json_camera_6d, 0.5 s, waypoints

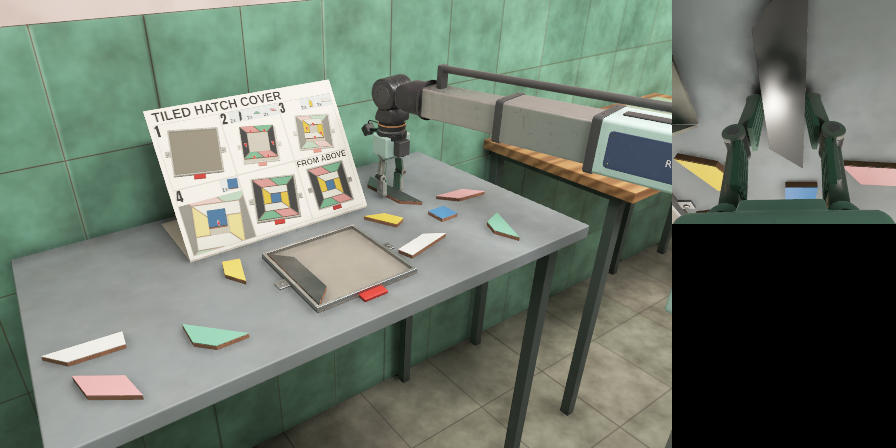R 130 -90 1285, 2 88 47, 82 -29 49, 37. Base. Camera 1384, -3 -88 -47
{"arm": {"position": [0.130, -0.090, 1.285], "rotation": [-0.570, -0.374, 0.732, 0.821, -0.285, 0.494], "gripper": 0.037}, "base": [0.000, 0.000, 0.000]}

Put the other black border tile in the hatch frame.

{"arm": {"position": [0.149, -0.102, 1.222], "rotation": [-0.579, -0.371, 0.726, 0.815, -0.290, 0.502], "gripper": 0.034}, "base": [0.000, 0.000, 0.000]}
